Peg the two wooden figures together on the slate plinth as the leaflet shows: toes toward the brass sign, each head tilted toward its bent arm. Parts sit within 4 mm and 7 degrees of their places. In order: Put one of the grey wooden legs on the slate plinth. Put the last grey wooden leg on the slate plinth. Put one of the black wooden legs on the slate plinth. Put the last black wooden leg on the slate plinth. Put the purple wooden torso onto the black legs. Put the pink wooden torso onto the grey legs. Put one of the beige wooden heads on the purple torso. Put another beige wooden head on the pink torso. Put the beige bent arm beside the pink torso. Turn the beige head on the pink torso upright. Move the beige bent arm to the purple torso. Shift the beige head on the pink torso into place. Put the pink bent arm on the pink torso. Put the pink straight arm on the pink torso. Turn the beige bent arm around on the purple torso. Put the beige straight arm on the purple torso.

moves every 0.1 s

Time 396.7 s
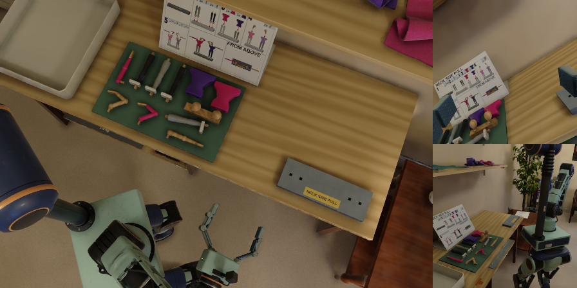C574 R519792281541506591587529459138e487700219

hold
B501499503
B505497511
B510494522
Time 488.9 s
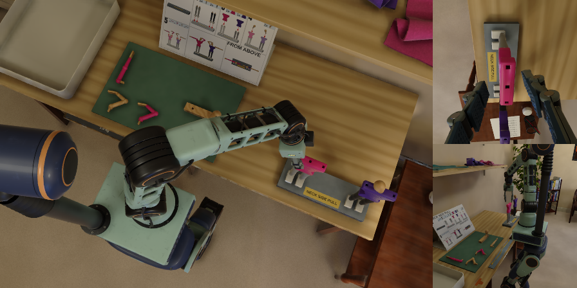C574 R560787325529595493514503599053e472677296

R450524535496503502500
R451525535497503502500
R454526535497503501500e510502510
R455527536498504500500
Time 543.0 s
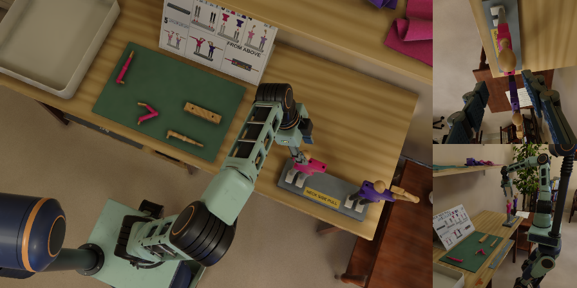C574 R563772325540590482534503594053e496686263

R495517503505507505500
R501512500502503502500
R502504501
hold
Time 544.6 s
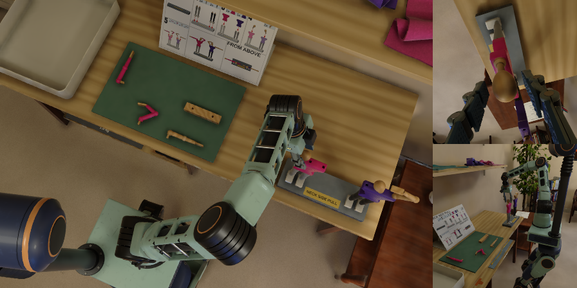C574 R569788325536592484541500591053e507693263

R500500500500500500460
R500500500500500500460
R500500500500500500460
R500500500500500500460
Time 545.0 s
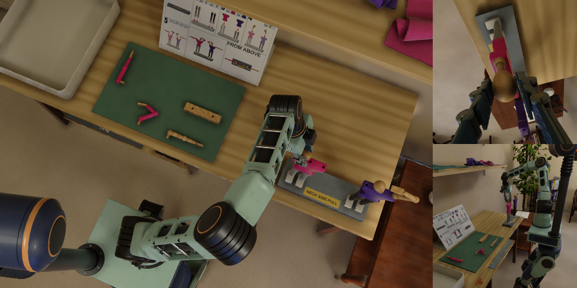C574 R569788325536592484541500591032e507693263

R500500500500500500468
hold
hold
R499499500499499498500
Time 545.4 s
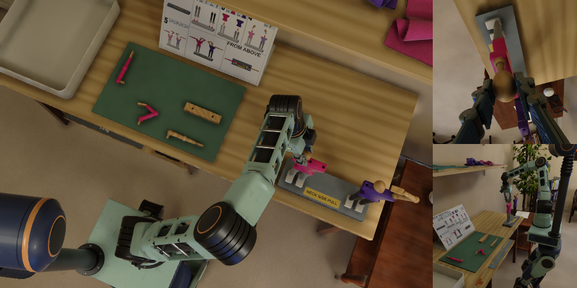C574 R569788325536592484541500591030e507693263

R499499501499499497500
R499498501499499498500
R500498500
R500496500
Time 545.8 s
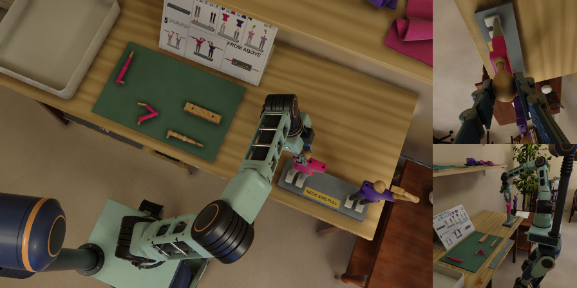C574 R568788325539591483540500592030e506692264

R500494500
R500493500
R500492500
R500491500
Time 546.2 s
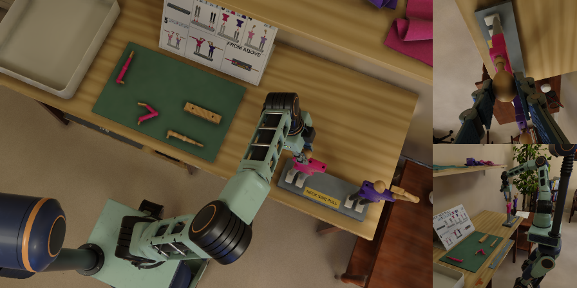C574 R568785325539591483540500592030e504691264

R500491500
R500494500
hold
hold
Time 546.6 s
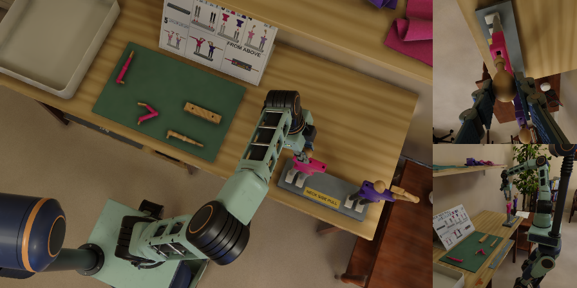C574 R568782325539591483540500592030e503691263

R502490499
R506481498
R517483493
R527493489
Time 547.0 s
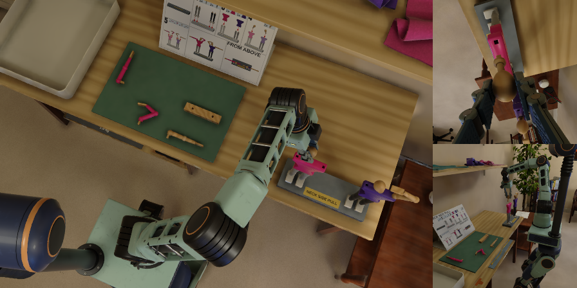C574 R571776324539591483540500592030e503690262

R523506490
R511513495
R502510499
hold
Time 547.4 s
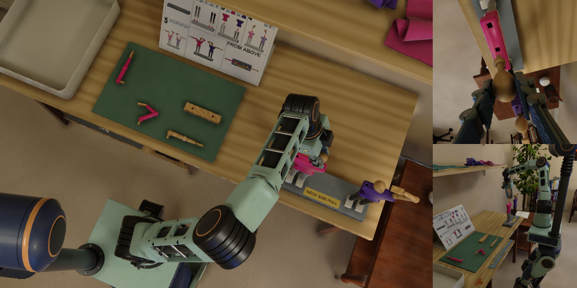C574 R578780321539591483540500592030e506693262

hold
hold
R500504500500501499500
R499508500
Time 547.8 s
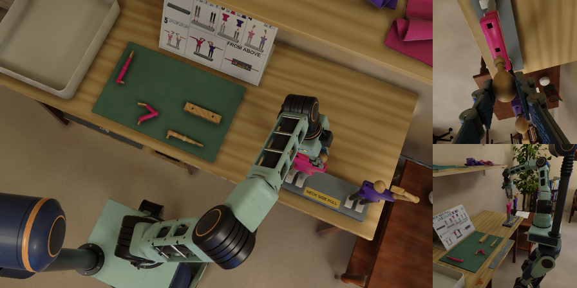C574 R578780321539590483541500591030e506693262

R499510500499500499500
R499508500
R500507500
R500505500
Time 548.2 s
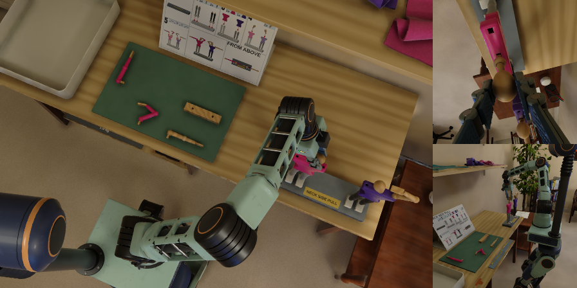C574 R577784321540590482540500591030e507693263

R500505500
R500505500
hold
R500501500
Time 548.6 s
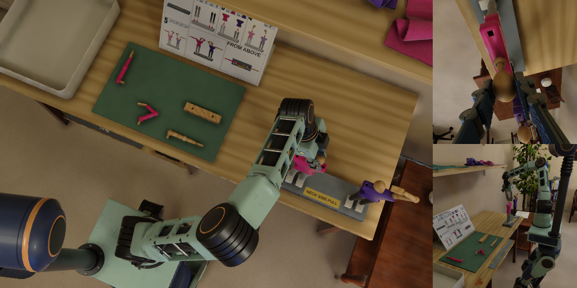C574 R578786321540590482541500591030e508694263

hold
hold
R500505500
R500509500
hold
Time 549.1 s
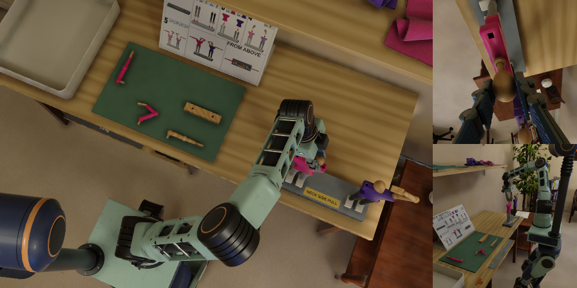C574 R578788321540590482540500591030e509694263

R500500500500500500522
hold
hold
hold
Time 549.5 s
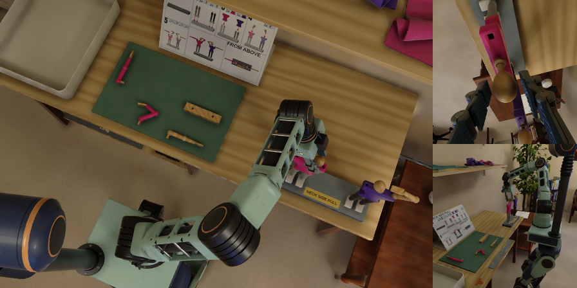C574 R578788321540590482540501591052e509694263

hold
hold
R499498500
R494488502
R488479506501501500500e490493498
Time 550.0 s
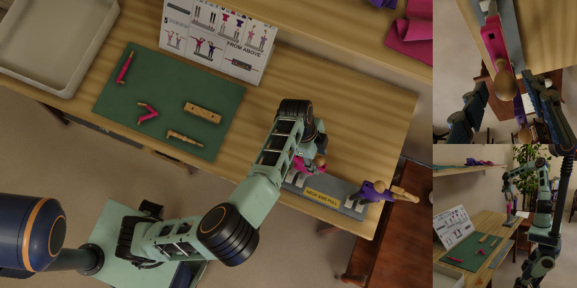C574 R577786321540590482540500591053e507693263

R477484513503504501500
R468497518506508503500
R460514525509512504500
R456526528510515505500
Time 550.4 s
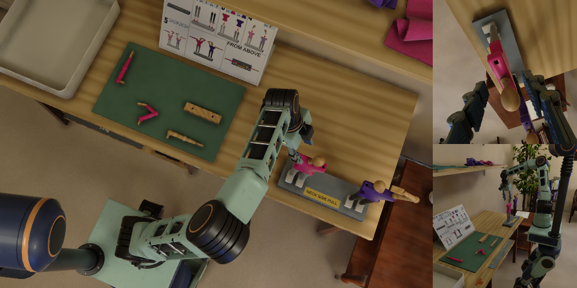C574 R563784329535593486551494586053e503691264

R454532529511516506500
R454533530511516505506
R454531529510516505500
R452530529510516505513
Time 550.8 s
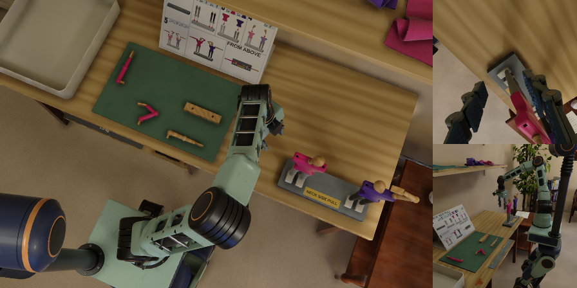C574 R543798342526596494570485569059e504692271

R450528528509516505500
R449525528508516505509
R449522529507516505500e502506524
R448521528506516505510
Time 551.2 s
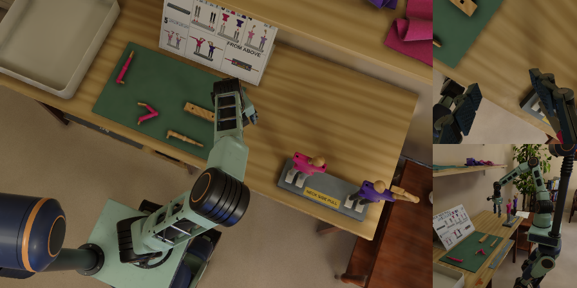C574 R521810355518598501586484548073e504694282

R447520527505516504500
R447520526504517504510
R446520526504518504500
R447519525503518504509
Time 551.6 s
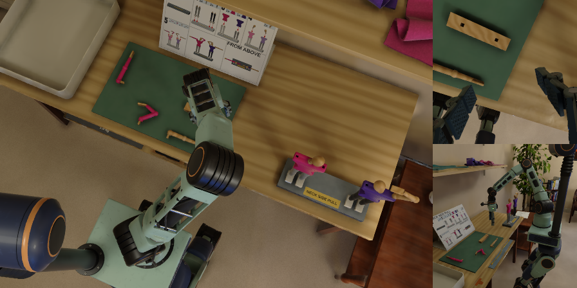C574 R498819367513599503596487523089e501697297

R446519523502518504500
R445521522502519504505
R445521521501520504500
R444521520500520504500
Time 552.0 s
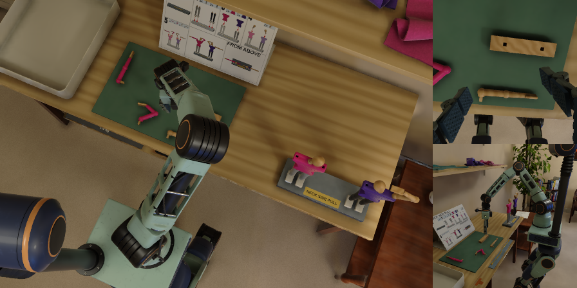C574 R473828377507600502600493494100e494703314

R445522519500521503500
R445523518500521503500
R447523517500520503500
R453523516500518503500
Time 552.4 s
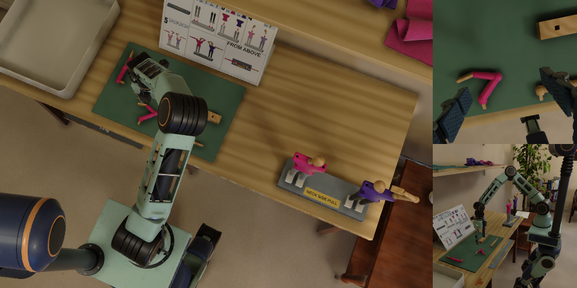C574 R449838386503600500593497463100e482712330

R468524511500512503500
R485523505501505502500
R496514501
R499504500501500500500
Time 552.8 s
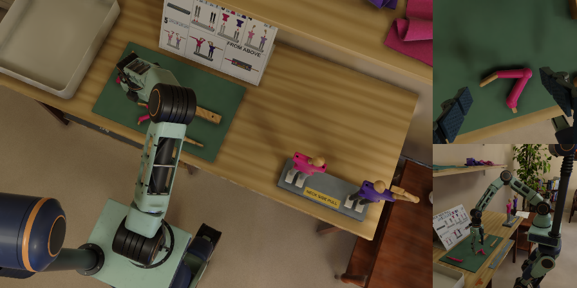C574 R440847389500600500588500453100e477718337

hold
hold
hold
hold
R501511501500501500500
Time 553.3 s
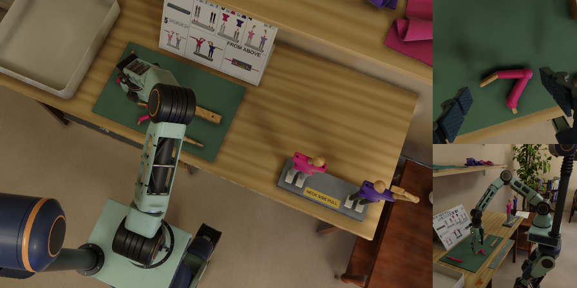C574 R440847389500600500588500453100e477718337

R502522502
R501526501
R501521500500500500460
R500512500500500500460
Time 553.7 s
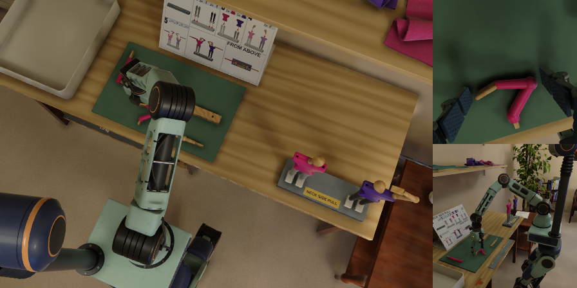C574 R441857389500600500588500452098e476724341

R500504500501500500460
R501501499500500500460
R502501499500500500490
R501502500500501500490
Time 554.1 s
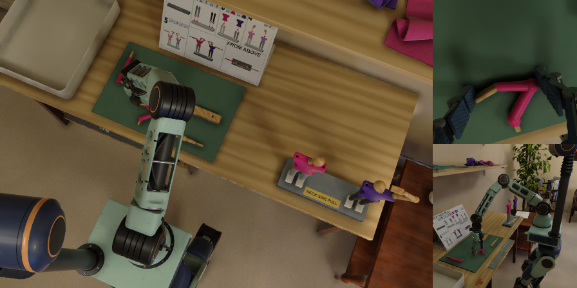C574 R440857389500600500588500452087e476725341

R501500500500501500490
R501488500500500500500
R504476499
R518470495501504500500
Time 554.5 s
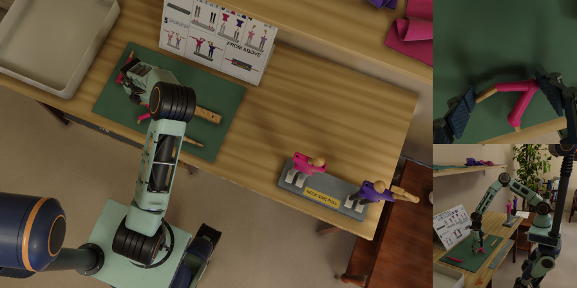C574 R441852389500600501588500452087e477721338

R533472492502508500500
R546474489502510500500
R553475487502511499500
R555476486503511499500
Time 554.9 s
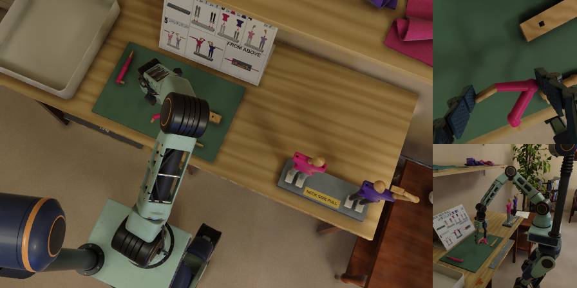C574 R460840384501600505580502440087e486709325

R555477486503512499500
R555478486503512500500
R555479486503512500500
R557479486503512499500
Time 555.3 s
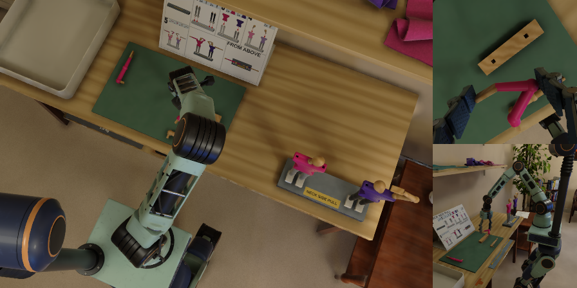C574 R485830378502599510568506426087e494700309

R557479486504512498500
R556478487504511497500
R556478487504509497500
R556479487505508496500
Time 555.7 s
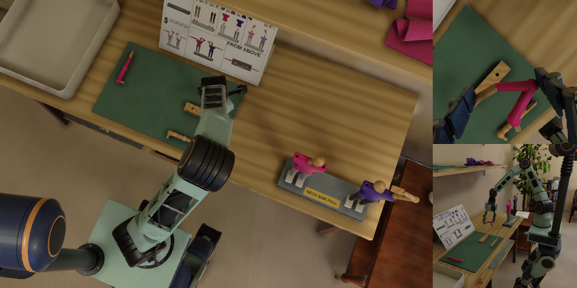C574 R510821371508598516555509417087e498694295

R557479487506508495500
R557478488506507494500
R558477488507506493500
R557478488507504492500
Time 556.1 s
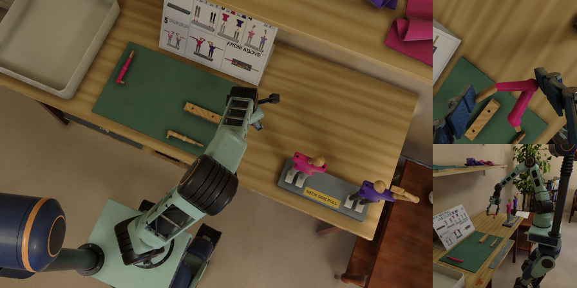C574 R535811365518596524547513413087e499691284

R558478488507503490500
R559477488508503489500
R557478489509501488500
R558477488509500486500
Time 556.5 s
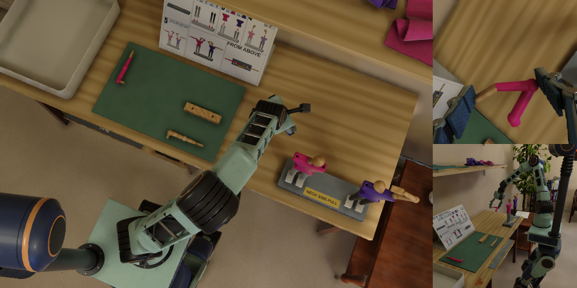C574 R561801360533588534547516413087e499689276

R558477488509499485500
R557475487510497483500
R556474483511496482500
R552472478514495481500
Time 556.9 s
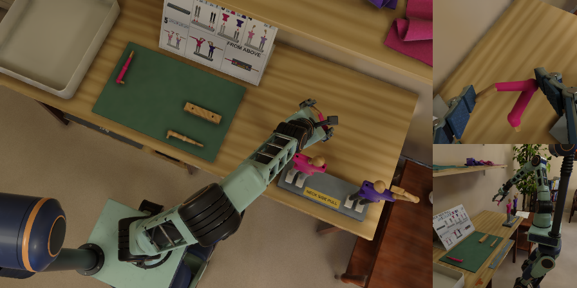C574 R585790354551572547554516417087e500689271

R547472472516492480500
R533473466517490479500
R518476461518488480500
R498479458518486482500
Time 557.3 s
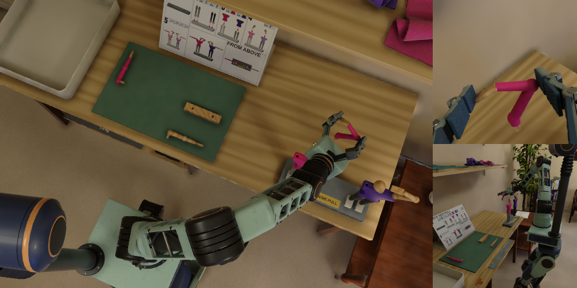C574 R600778339559541569570516431087e502690260

R483483455518484483500e512513458
R475486455518483484500e515518455
R474489457517484486500
R480499468512487490500
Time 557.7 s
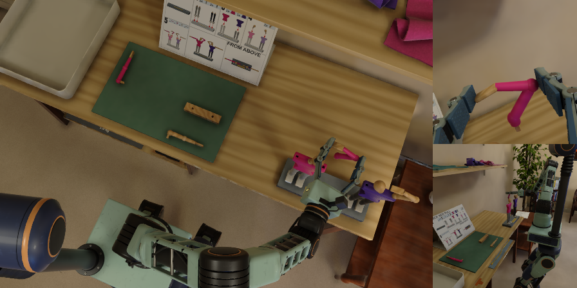C574 R590772320547509588587512453087e507696243

R487508482508492494500
R494508494504496497500
R498503499
hold
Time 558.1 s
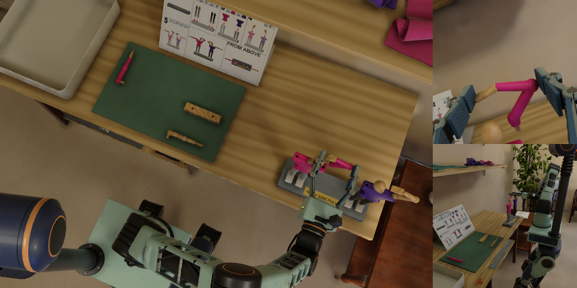C574 R587774314540500592591509460087e512702237

hold
hold
hold
R497503501
R494507501499501500500
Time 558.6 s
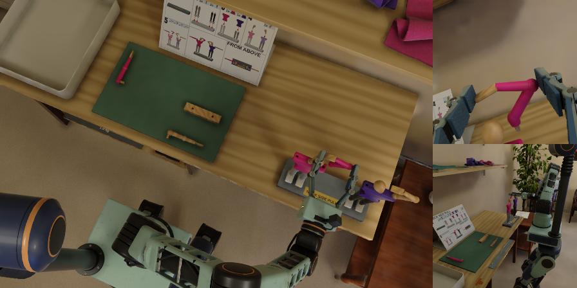C574 R586775315540500592591509460087e512702237

R492508501
R493507501498501500500
R496507501
R498508501
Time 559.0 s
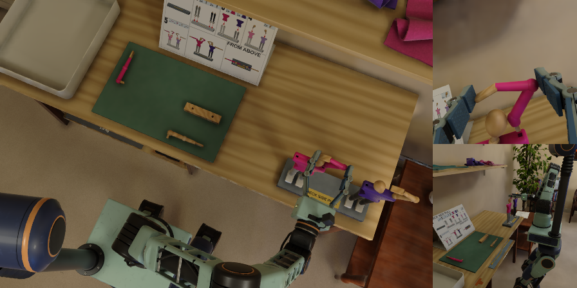C574 R583778315542502591591508458087e512702237

R500507500
R500506499
R500505500
R500505500
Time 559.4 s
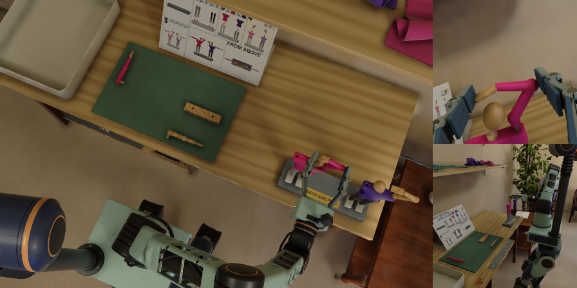C574 R583781315541502591591509459087e514704236

hold
R500501500
hold
hold
R500505500
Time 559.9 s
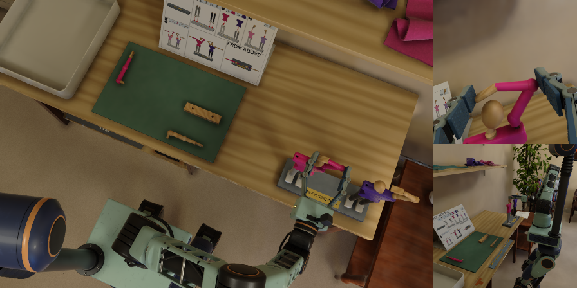C574 R584782315541502591591508459087e514704236

R500509500
hold
R500501500500500500513
hold
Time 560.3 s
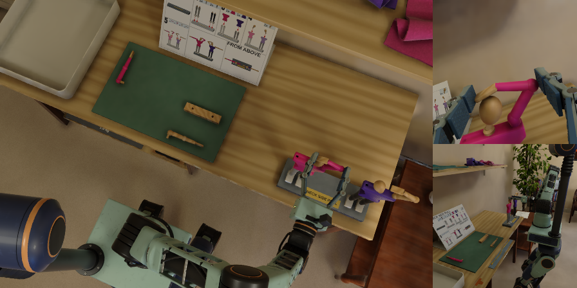C574 R584783315541501591591509459089e516706236

hold
hold
R499500498
R494500487
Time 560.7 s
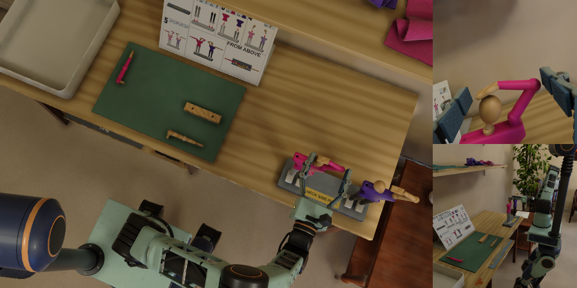C574 R583784315541502591591509459100e515706236

R487500476499500501500
R475503477494498504500
R462509484488495508500
R451514494481493511500
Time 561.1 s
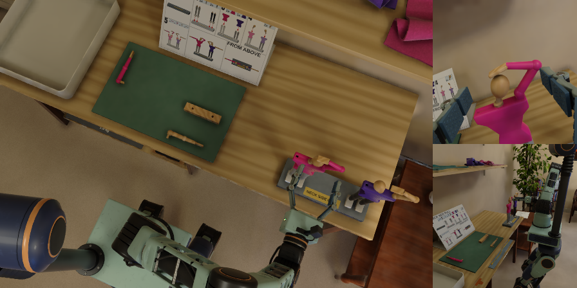C574 R573786306538512592591511460100e507699236

R445518500476492514500
R444519505475491516500
R444519507475490517500
R443520511475490517500
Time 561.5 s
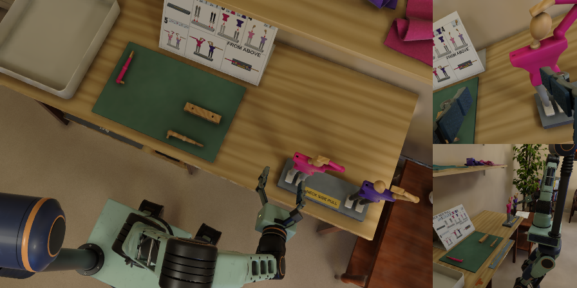C574 R548794307520551584592519467100e488684250

R443521516476490517495
R444522523478491516500
R446524529481492515488
R450523534485493515500e502501514
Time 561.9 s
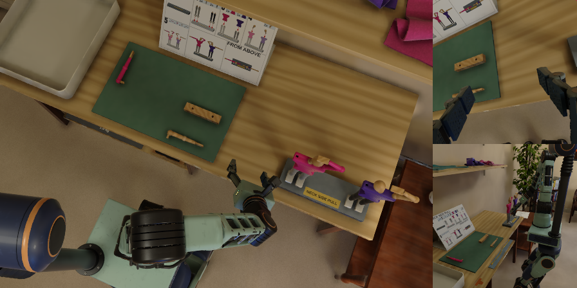C574 R524804317495577564590530470090e477679262

R454523538488495514488e515505512
R457523542490496513500
R459522545493496512488
R463522547495497512500
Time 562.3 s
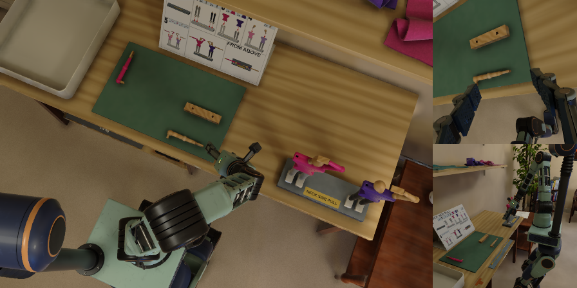C574 R505814335475583550585543470072e487682269

R464522548496498511488
R465521549498499509500
R463520549499500507489e527522531
R462518547499501504500e520521531
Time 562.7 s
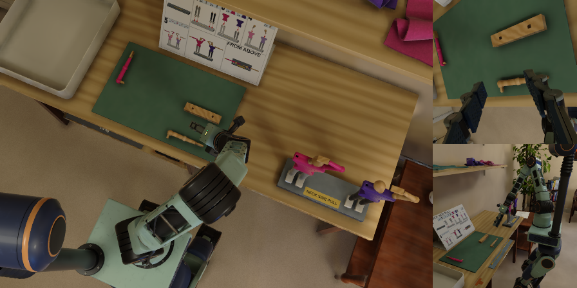C574 R489824357462581545579554470054e501692283

R460517546499501501489e513519533
R457516544500501498500e507518534
R456514542501501496488e503518533
R454512540501502494500
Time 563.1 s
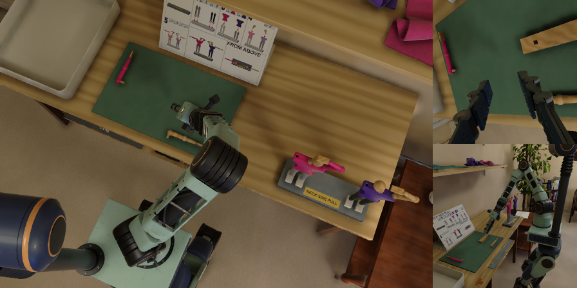C574 R470831376463582544579552469038e504700299

R453510539501502491492
R451509536502502488500
R449508535503503485500
R449506533503503483500
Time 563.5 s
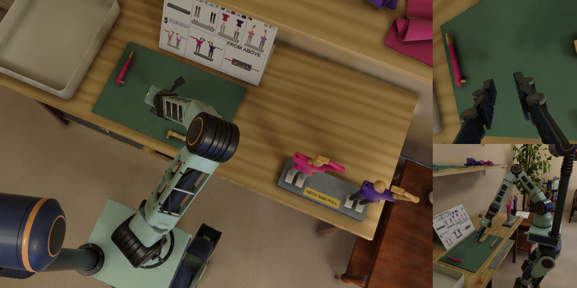C574 R449835393479586547586539467030e499709317

R447505532503503482500
R447506531503503481500
R448507531503503480500
R449508531503503481500
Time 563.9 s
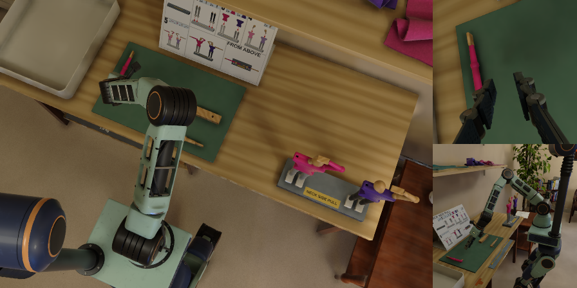C574 R425838407505586551592516465030e473717337

R454510528503503483500
R471514521502502488500
R487517515502501494500
R498512508
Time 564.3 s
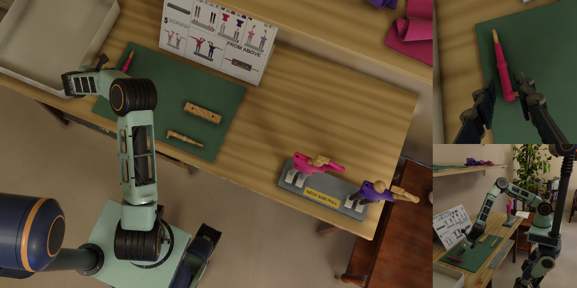C574 R411844417522582553592500462030e452729346

hold
hold
hold
R501500501
